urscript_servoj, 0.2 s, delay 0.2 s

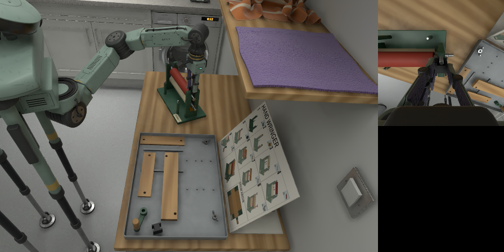R joints -47 108 75 83 -108 -106 -46, 761 26 198, -1 -1 -100, 8 -100 1, 24. Torso joints 592. Base. Camera 371 -829 890, 29 64 -71, 93 -35 7
servoj([-0.8249, 1.8929, 1.3100, 1.4456, -1.8861, -1.8571, -0.7951])
rq_move(204)
set_torso([0.592])
set_base([0.000, 0.000, 0.0000])

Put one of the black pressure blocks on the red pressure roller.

servoj([-0.8298, 1.8763, 1.3164, 1.4643, -1.8740, -1.8454, -0.8014])
rq_move(255)
